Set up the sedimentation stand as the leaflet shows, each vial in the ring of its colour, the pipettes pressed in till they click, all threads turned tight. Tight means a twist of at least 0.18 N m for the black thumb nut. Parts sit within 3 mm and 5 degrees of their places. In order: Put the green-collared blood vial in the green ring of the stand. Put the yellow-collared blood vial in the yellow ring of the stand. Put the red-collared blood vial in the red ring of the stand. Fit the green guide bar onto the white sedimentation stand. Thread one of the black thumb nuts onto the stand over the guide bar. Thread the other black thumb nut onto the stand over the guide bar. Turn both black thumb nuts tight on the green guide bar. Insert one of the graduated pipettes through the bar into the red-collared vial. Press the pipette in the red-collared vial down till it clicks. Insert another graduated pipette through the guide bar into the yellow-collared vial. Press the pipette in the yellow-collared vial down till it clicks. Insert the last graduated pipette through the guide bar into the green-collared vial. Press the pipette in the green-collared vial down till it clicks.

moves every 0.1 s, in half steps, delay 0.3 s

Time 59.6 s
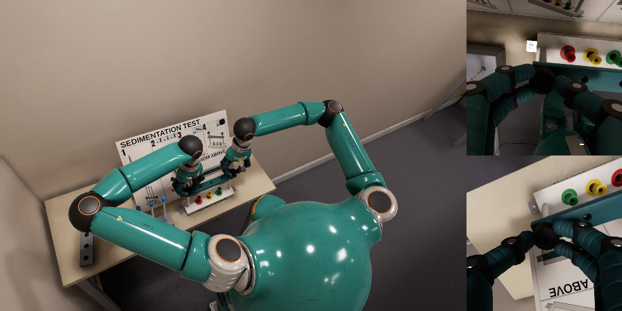C552 R529719400500600500400500503016t500483645i512516646m488517646e601655420 L490720377499600501595500532016t500517645i512483646m488484646e438661323

R500502500500622498500 L498500496498622500500
R500502500500624500500e500482496 L498502496498622500500
R500502502500624500500 L496500496500620500500e498502494
R502502502500622498500 L496500496500620500500
R500502502500622498500e497478492 L496500498498620500500
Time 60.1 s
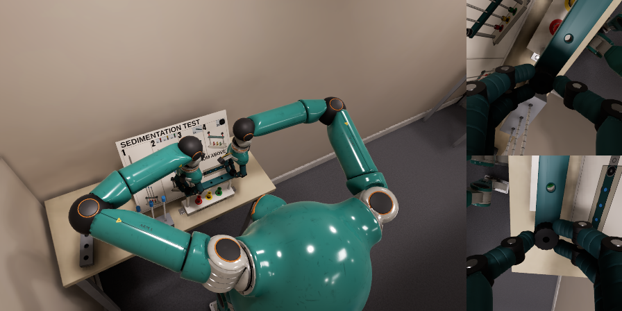C552 R529719399500600500459500591017t500483645i512516646m488516646e601651419 L490720376499600501571501429016t500517645i512483646m488484646e438662322

R500502502500622498500 L496500498498620500500
R500502502500620500500 L496500500500618500500e500502496
R500502502500612500500 L496500500500610500500
R502502502500572500500 L496500500500570500500
R502502500500528500500 L496500500500526500500t500489496m500510497
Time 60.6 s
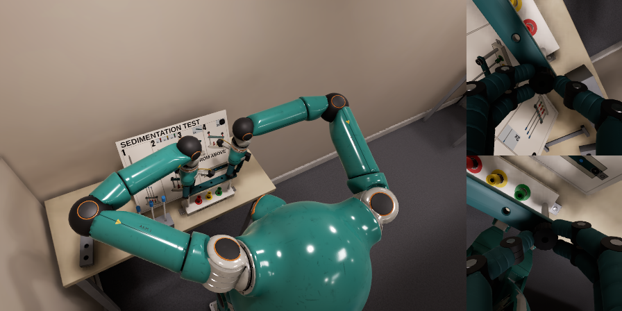C552 R528719399500600500564500577017t500482645i512515646m488516646e600645417 L489720376500600501469501405016t500517645i512483646m488484646e437664322

L498500500
L498500500500500502500
hold
R502502502500498498500t500509497i500495498m500494498 Lt500492498i500507498m500508498
R500500500500496498500t500503499i500498499m500498499 L498500500500496500500t500497499i500502499m500503499
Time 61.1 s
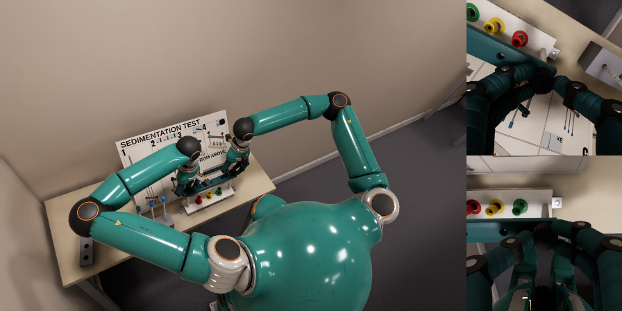C552 R528719399500600500586500552017t500482645i512515646m488516646e600644416 L489720376500600501441500420016t500517645i512483646m488483647e437664321

R500500500500488500500t500499500i500501500m500501500 L498498500500486500500t500501500i500499500m500499500
R500498500500446500500t500498500i500502500m500502500 L500496500500446500500t500502500i500498500m500498500
R500496498500402500500t500497500i500503500m500503500e502512506 L502496500500404500500t500503500i500497500m500497500
R502498496500382500500t500496500i500504500m500505500 L502496500500384500500t500504500i500496500m500496500
R502500498500380500500t500496499i500506500m500506500 L502498500500378500500t500505500i500495500m500496500e502488502
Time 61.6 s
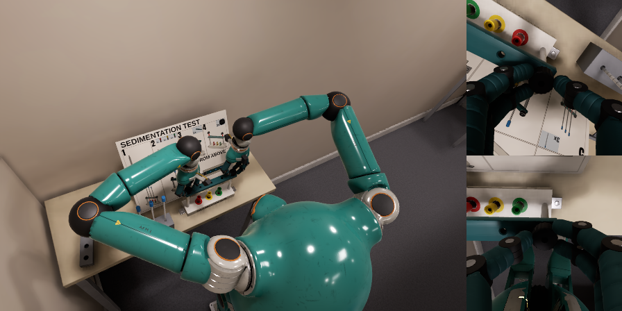C552 R528719400500600500575500566020t500480646i512516646m488517646e600645417 L489720376499600501455500411020t500518645i512481647m488481647e437664321

R502500500500378500500 L504500500500378500500i500497500
R502500498500378500500t500499500e502518506 L504500502500378500500i500499500
R502500500500378500500 L502500502500378500500
R500500500500376500500 L502500502500376500500
R502502502500378500500e502518506 L502500502500378500500
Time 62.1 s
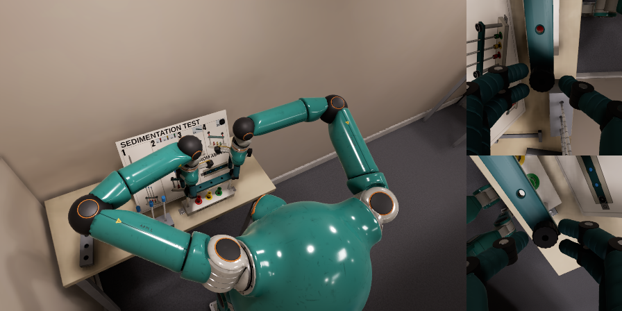C552 R529719399501600500476500597031t500475645i512523646m488523646e600650419 L490720376499600501559501419030t500524645i512476647m488477647e438662322

R502500502500378500500 L500500504500378500500
R500498502500378500500 L498500502500378500500e502488500
R498500502500378500500 L500500502500380500500
R500500502500380500500e502512504 L500500502500380500500
R500500502500378500500 L498500502500376500500
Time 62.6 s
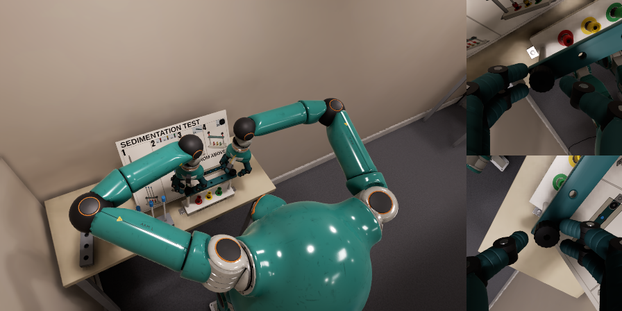C552 R529719399501600501402500520031t500475646i512523646m488524646e601655420 L490720377499600500598501519030t500524645i512476647m488477647e438660323

R498500502500376500500 L496500502500376500500
R498500502500378500500e500512502 L498500500500378500500
R498500502500380500500 L498500500500380500500
R498500502500378500500 L498500500500378500500
R496502500500378500500 L498500500500378500500e502488498
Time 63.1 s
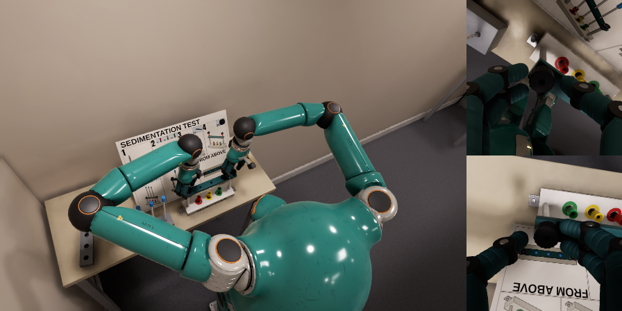C552 R529719400500600500439501421031t500475646i512523646m488524646e601659421 L489720377499600500526500597030t500524645i512476647m488477647e438659322

R496500500500378500500e498508500 L498500500500378500500
R498500498500378500500 L498500498500378500500
R498500498500378500500 L500500498500380500500
R498502498500378502500e498510500 L500504496500378500500
R498504498500378502500t500504500i500497500m500496500 L500504498500376500500t500496500i500504500m500506499
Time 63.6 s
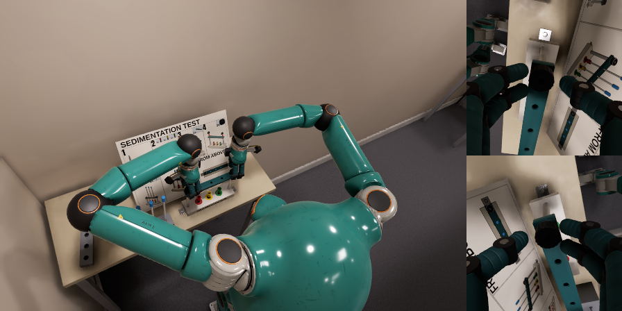C552 R528719400500600500545500411031t500475646i512523646m488524646e600662421 L489719377499600501424499566030t500524645i512476647m488477647e438656321

R500504498500378500500t500505500i500496500 L500504498500378500500t500495500i500505500
R500504498500386500500t500505500m500496500 L500504498500388498500i500505500m500506499
R500502498500428500500t500505500i500496500m500496500 L500502498500428498500t500495500i500505500m500505500
Rt500505500i500496500m500496500 Lt500495500i500505500m500504500
Ri500496500m500496500 Lt500498499i500502499m500502499
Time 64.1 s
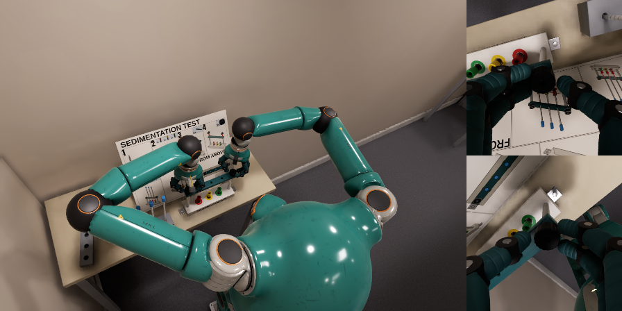C552 R528719400500600500600500499024t500480646i512520646m488520646e600665421 L489720377499600501407500463022t500520645i512481647m488482646e438656321

Rt500502499i500499500m500499500 Lt500494497i500504498m500505498
R500500500500508500500t500506497i500496498m500496498e502492500 L500500500500508500500t500490496i500507497m500508497e502494502
R500500502500550500500t500511495i500493497m500492497e502488500 L500500500500550500500t500489496e502494502
R500500502500594500500t500511495i500492497m500491497 L500500502500594500500t500489496i500508497m500509497
R502500502500618500500t500511496 L500500502500616500500
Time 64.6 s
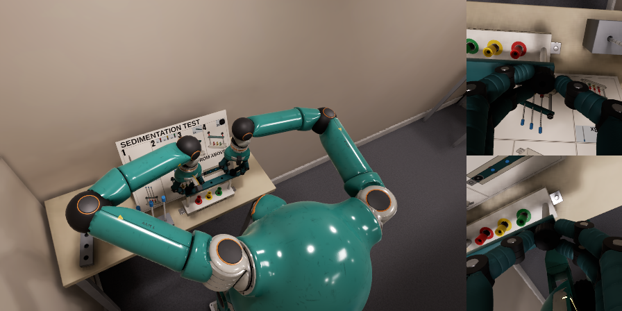C552 R528720400500600500600500510019t500483645i512518646m488518647e600665421 L489721377500600501411500454018t500518645i512483646m488483646e438655321

R502500502500622500500 L500500502500622500500
R502500502500622500500e502488500 L500500502500622502500
R502500500500620500500i500492498 L500500502502622502500
R502500500500622500500 L500500502500624500500e500500502
R502500500500624500500 L500500502500624500500
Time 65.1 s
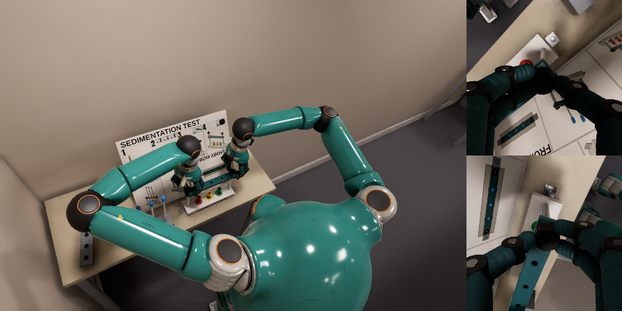C552 R528720400500600500562500421017t500484645i512517646m488518646e601663421 L489721377499600500413499549017t500517645i512483646m488484646e438657322

R502500500500622500500e502486498 L502500502500622500500
R502500498498622500500 L502500502500620500500
R502500498498622500500 L502500500500622500500
R502500498500622498500e498486498 L502500500500622500500
R500500498500622498500 L502500500500622500500e498502500
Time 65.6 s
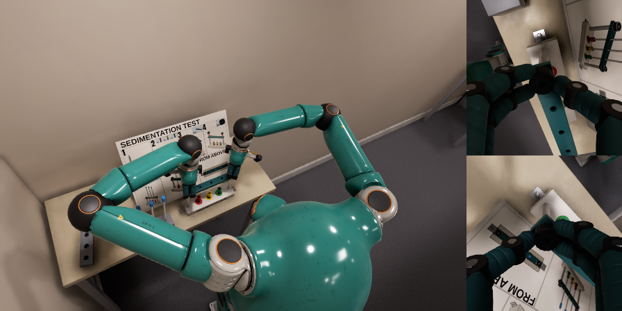C552 R529720400500600501456501410017t500483645i512517646m488517646e601660421 L489721377499600500507500600017t500517645i512483646m488484646e438658322

R500500498500622500500 L502500500500622500500
R500500498500622500500 L500500500500624500500
R500500498500624500500e500482496 L500500498500624500500
R498500498500624500500 L500500498500624500500
R498500498500622500500 L500500498500622498500e500500496
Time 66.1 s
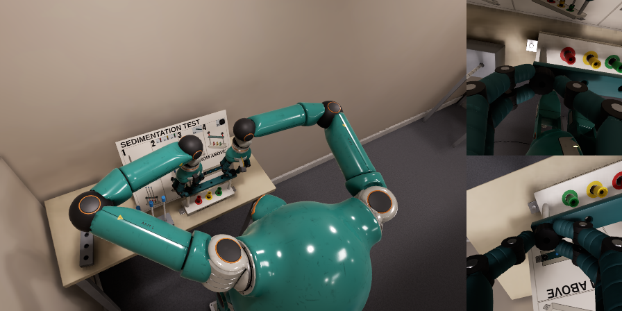C552 R529720399501600500400501500017t500483645i512517646m488517646e601657421 L490721377499600500593501538017t500517645i512483646m488484646e438660323

R498500500500622500500 L500500498500620498500
R498500500500622500500e498480494 L500500498500622500500
R498500500500622500500 L498500498500624500500
R498500500498622500500 L498500498500624500500
R498500502500624500500e498480494 L498500500500624500500e498502496
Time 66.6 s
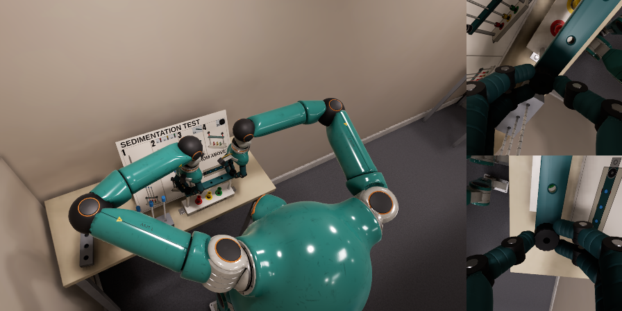C552 R529720399501600500457500590017t500483645i512517646m488517646e600652419 L490721377499600501574501433017t500517645i512483646m488484646e438662322

R498500502500624498500 L498500500500622500500
R500502502500622498500 L498500500500620500500
R500502502500614500500e499478492 L498500500500614500500
R500500502500572500500 L498500500500574500500
R500500502500528500500
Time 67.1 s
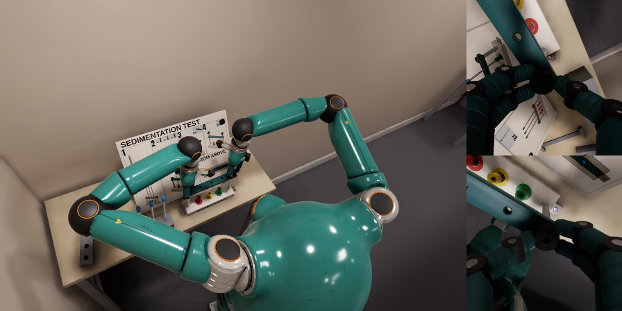C552 R528720399501600500563500578017t500483645i512517646m488517646e599648418 L489721376499600501471501404017t500517645i512483646m488484646e437663322

hold
hold
R502500500500496500500t500508497i500495498m500494498 L500498500t500492498i500506499m500507498
R502498500500488500500t500503499i500498499m500498499 L500498500500488500500t500497499i500502499m500502499
R502496500500448500500t500499500i500501500m500501500 L502496500500448500500t500501500i500499500m500499500
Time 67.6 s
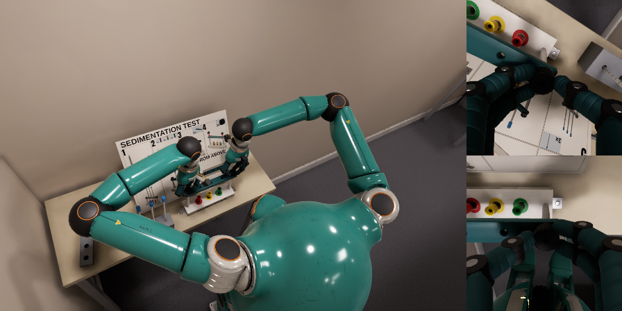C552 R528720399500600500584500554017t500483645i512517646m488517646e599645417 L489721376500600501442501418017t500517645i512483646m488484646e437664321

R502496498500404500500t500498500i500502500m500503500 L502494500500404500500t500502500i500498500m500498500e502488502
R502496498500382500500t500497500i500503500m500504500 L502496500500382500500t500503500i500497500m500497500
R502496498500378502500t500497500i500504500m500505500e502516506 L502498500500378500500t500504500i500496500m500496500
R502498500500376502500t500495499i500504500 L502498500500378500500
R502500500500376500500t500496500 L502500502500378500500t500503500m500497500
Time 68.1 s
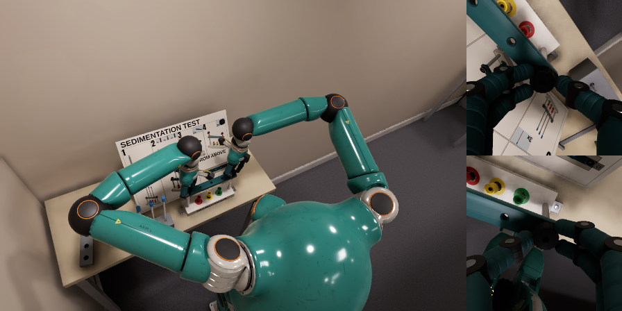C552 R528719399501600500540500592022t500480646i512519646m488520646e600649418 L489720376499600501497501400022t500520645i512481646m488481646e437662322

R502502500500378500500i500502500e500518506 L502502502500378498500t500502500i500498500
R500500502500378500500 L502500502500378500500e502490502
R502500502500380500500 L502498502500380500500t500501500
R502500500500378500500 L502498504500378500500
R500502502500378500500 L500502502500378500500
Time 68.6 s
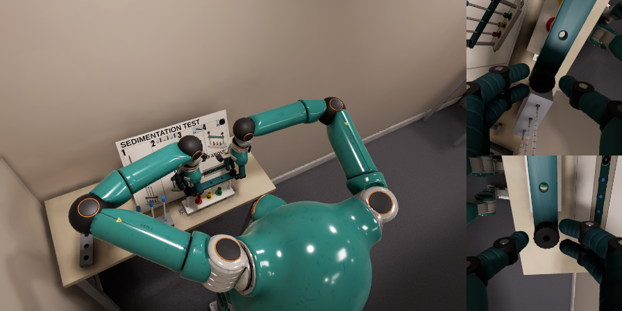C552 R529719399501600500434500576031t500475646i512523646m488523646e601653420 L490720377499600501589501454030t500524645i512477646m488477647e438661322

R500500504500378500500e500512504 L498500502500378500500e500490500
R498498502500378500500 L498500502500378500500
R500500502500376500500 L498500502500378500500
R498500502500376502500e502512502 L498500502500378500500
R498500502500378502500 L498500500500378500500
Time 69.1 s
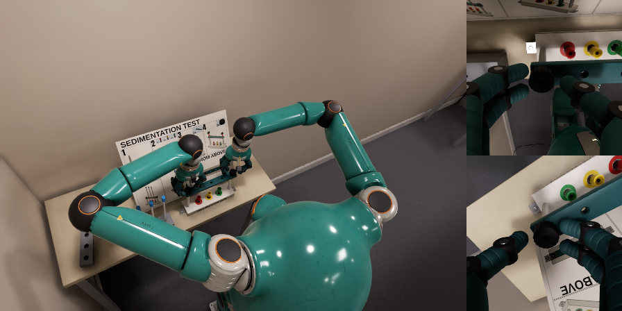C552 R529719400501600500403501474031t500475646i512523646m488523646e601657421 L490720377499600500580500560031t500524645i512477646m488477647e438659323

R498500502500380500500 L498500500500378500500
R498502500500376500500 L498500500500378500500e502490498
R496500500500378500500 L498500500500380500500
R498498500502376500500 L498500498500376500500
R498500498500378500500e496506500 L498500498500378500500
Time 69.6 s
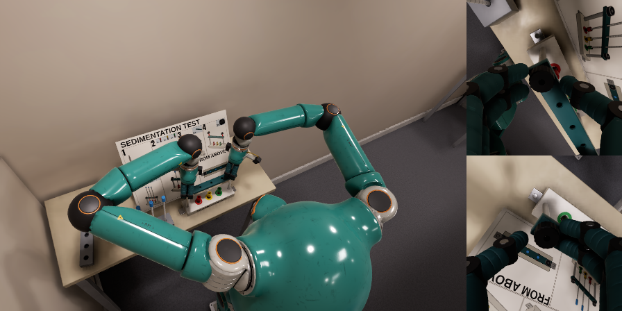C552 R529719400500600500481500402031t500475646i512523646m488523646e601661421 L489720378499600501482499598031t500524645i512477646m488477647e438657322

R498500498500380500500 L498500498500380500500
R498502498500378502500 L500502498500378500500
R498504498500378502500t500504500i500496500m500497500 L500504498500378500500t500496500i500504500m500504500e502490498
R500504498500378500500t500505500m500496500 L500504498500378500500t500495500m500505500
R500504498502386500500t500505500i500496500e498504500 L500502498500386498500t500495500i500504500m500505500
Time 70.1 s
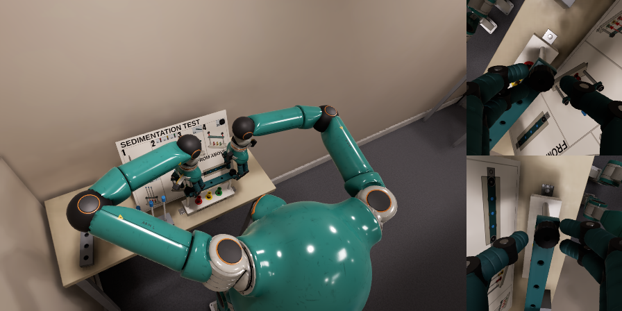C552 R528719400500600500581500441031t500475646i512523646m488523646e600664421 L489720377499600501403499526031t500524645i512477646m488477647e438656321

R500504498500426500500t500505500i500496500m500496500 L500504498500428498500t500495500i500504500m500505500
Rt500505500i500496500m500496500 L500502498500474500500t500495500i500504500m500505500
R500498500500496500500i500495500m500496500 Lt500499500i500501500
Rt500503499i500498500m500499500 L500500500t500496498i500502499m500503499
R498500500500508500500t500507497i500495498m500496498 L500500500500508500500t500492496i500506498m500506497
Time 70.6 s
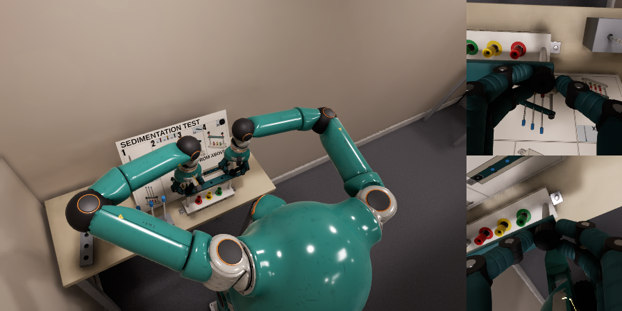C552 R528720399500600500599500514020t500482646i512518647m488519646e600666421 L489721377500600501412500452019t500518646i512481647m488483647e439655321

R498500502500550500500t500512495i500492497m500492497 L500500502500550500500t500488495i500508497m500509496
R500500502500596500500 L500500502500594500500
R500500502500618500500t500511496i500491497m500490497e504488500 L500500502500618500500i500509497e500502504
R502500502500620500500 L500500502500622500500t500489496
R502500502500622500500i500490497 L500498502500622500500
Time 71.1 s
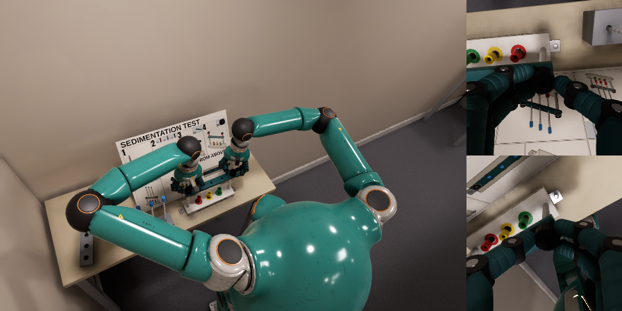C552 R528720400500600500598500479017t500484645i512517647m488518646e600666421 L489721377500600501401500485017t500517645i512482646m488484646e438656321

R502500502500624500500i500491497 L502500502500622500500i500508498
R502500502500624500500e502488500 L502500502500622500500e500504504
R502500500500622500500 L502500502500624500500
R502500500500622500500 L502500502502624500500
R502500500498624500500e502488498 L502500500502624500500
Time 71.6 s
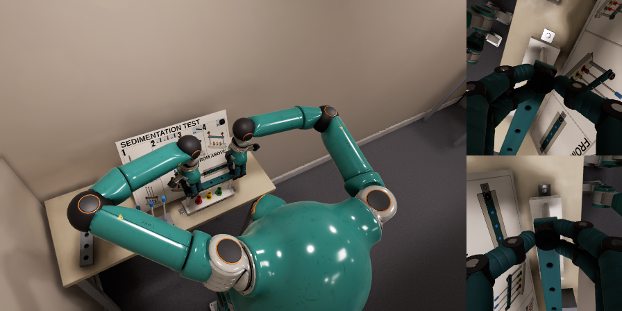C552 R528720400500600500524500403017t500484645i512517646m488518646e601663421 L489721377500600500443500582017t500517645i512482646m488484646e438657322

R502500498498622500500 L502500500500622500500
R502500498500622500500 L502500500500622502500e500502504
R502500498500622498500 L502500500500622500500
R500500498500622498500e498484498 L502500498500622500500
R500500498500624500500 L500500498500622500500
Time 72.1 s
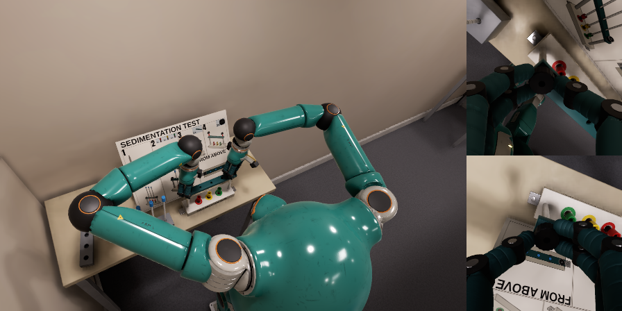C552 R529720400500600501423500437017t500483645i512517646m488517646e601660421 L490721377499600500550500587017t500517645i512482646m488484646e438659323

R500500498500622500500 L500500498500620500500e500502496
R500500498500620500500 L500500498500622498500
R498500498500622500500 L500500498500622498500
R498500498498622500500e498484498 L500500498500622500500
R498500498500624500500 L498500498500624500500e498502498
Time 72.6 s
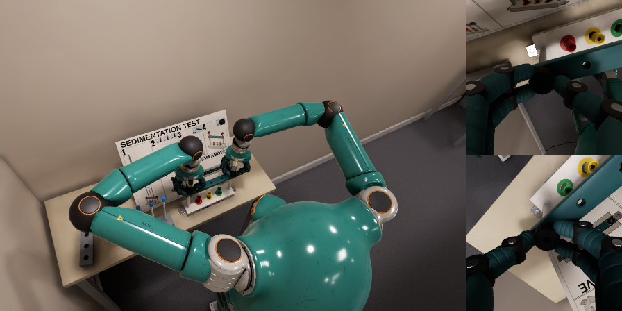C552 R529720399501600501409500542017t500483645i512517646m488517646e601656420 L490721377499600501600501493017t500517645i512482646m488484646e438660322

R498500500500622500500 L498500500500622500500
R498500500500622500500 L498500500500622500500
R498500500500622500500 L498500500500622500500
R498500502500622500500e495478492 L498500500500622500500e500502498
R498500502500622500500 L498500500500622500500
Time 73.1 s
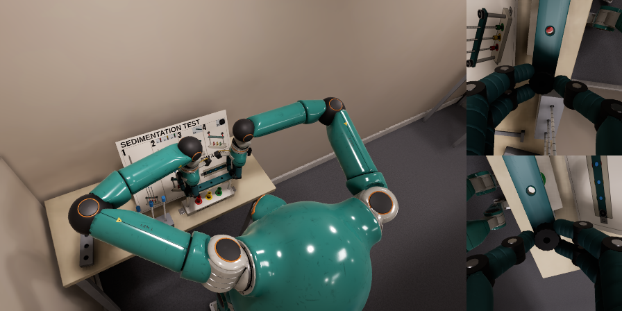C552 R529720399500600500499500600017t500483645i512517646m488517646e600652419 L489721376499600501537501407017t500517645i512482646m488484646e438662322

R498500502500614500500 L498500500500614500500
R498500502500574500500 L500500502500574500500
L500500500
L500500500
hold
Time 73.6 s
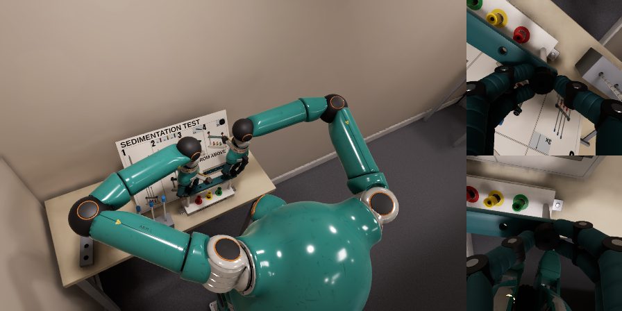C552 R528720399500600500582500557017t500483645i512517646m488517646e600648418 L489721376500600501444501417017t500517645i512483646m488484646e437664321

Rt500509497i500494498m500494498 Lt500492497i500506498m500506498
Rt500503499i500498499m500498499 L500498500t500497499i500502499m500502499
R500498500500488500500t500499500i500501500m500501500 L500498500498490500500t500501500i500499500m500499500
R502496500500448500500t500498500i500502500m500502500 L502496500500448500500t500502500i500498500m500498500
R502496500500404500500t500497500i500503500m500503500e502510504 L502496500500404500500t500503500i500497500m500497500e502488500
R502496498500382500500t500496500i500504500m500504500 L502496500500382500500t500504500i500496500m500496500
R502498498500380500500t500494499i500504500 L504498500500380500500t500505500m500496500
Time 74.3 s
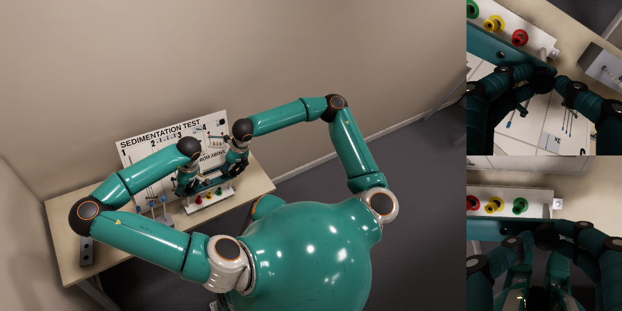C552 R528720399500600500578500562020t500482646i512518647m488519646e600648418 L489721376499600500449500414020t500518645i512481646m488482646e437663322

R504500500500378500500t500496500i500503500 L504500500500378500500
R502500500500378500500e502514506 L502500502500378500500m500498500e502490502
R502500500500378500500m500501500 L502500502500378500500i500499500
R502500500500378500500 L502500502500380500500
R502500502500378500500e502516504 L500500502500378500500
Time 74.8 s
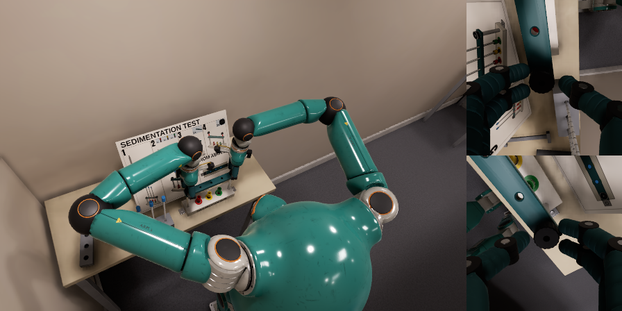C552 R529719399500600500483500598030t500476645i512523647m488523646e601653419 L490720376499600501551501414030t500524645i512477647m488478646e438661322

R500500502500380500500 L500498502500380500500
R500500502500378500500 L500498502500380500500
R500500502500378500500e502512504 L500500502500378500500e502490500
R500500504500378502500 L498502502500378500500
R498498502500378502500 L498500502500378500500
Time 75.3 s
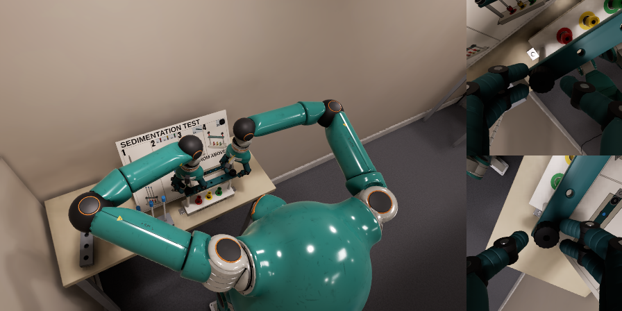C552 R529719399501600500404501528031t500475646i512523647m488523646e601657421 L490720377499600500600501507031t500525645i512477647m488477646e438660323

R498500502500378500500e498510500 L498500502500378500500
R498500502500378500500 L498500502500378500500
R498500502500378500500 L498500500500380500500
R498502500500378500500 L498500500500378500500
R498500500502378500500e496506500 L498500500500378500500e502488498
